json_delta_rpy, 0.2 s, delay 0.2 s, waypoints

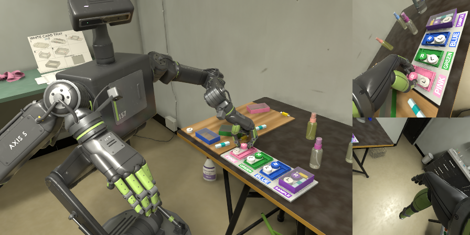R 380 -328 249, 0 0 -100, 100 0 0, 96, tips 15 -12 123, 21 106 124, 4 106 125, -13 107 122, -28 104 102. L 406 255 37, 0 0 -100, -90 -43 0, 22, tips 16 -30 123, 23 -67 125, 6 -67 125, -10 -42 56, -22 -42 51. Base. Camera 709 -628 620, -51 74 -44, 84 53 -8

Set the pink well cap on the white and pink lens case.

{"right": {"position": {"x": -0.1, "y": 0.7, "z": 0.3}}, "left": {"position": {"x": 0.2, "y": -0.4, "z": -3.5}, "rotation": {"roll": 0.0, "pitch": 0.1, "yaw": 0.5}, "grip": 0.08, "thumb": {"thumb_x": 0.8, "thumb_y": -9.4, "thumb_z": -2.5}, "index": {"index_x": -0.4, "index_y": 4.2, "index_z": -1.1}, "middle": {"middle_x": 0.0, "middle_y": 4.8, "middle_z": -1.5}, "ring": {"ring_x": -0.2, "ring_y": 1.3, "ring_z": 1.4}, "little": {"little_x": 0.6, "little_y": 0.8, "little_z": 0.6}}, "base": {"forward": 0.4, "left": 0.1, "turn_left": 0.0}}
